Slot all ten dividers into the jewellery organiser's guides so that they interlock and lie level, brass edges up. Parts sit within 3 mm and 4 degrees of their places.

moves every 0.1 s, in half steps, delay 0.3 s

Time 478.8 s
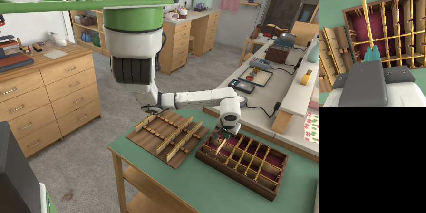C536 R593672426524592532579500439004e501630435

hold
hold
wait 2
R498500501
hold
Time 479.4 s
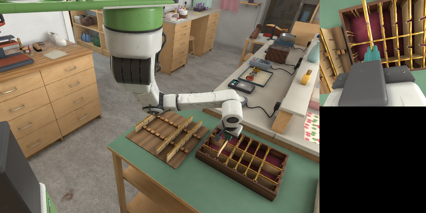C536 R594673426524592532579500439004e502630435

hold
R500498500
R500500500
R500510500503500498500
R502518499506500495500
R502520499506500495500
R499518498
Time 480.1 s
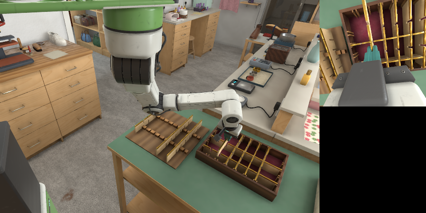C536 R594674426524592532579500439004e501630435

R496514498
R498512497
R499512498497500502500
R500514500495500504500
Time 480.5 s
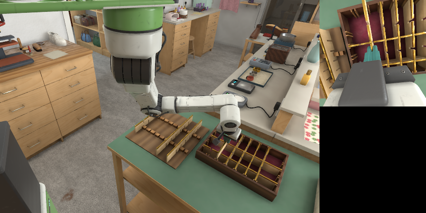C536 R594678426526590535579500439004e499632434

R500518500495500504500
R502520499495500504500
R500524500
R500526500
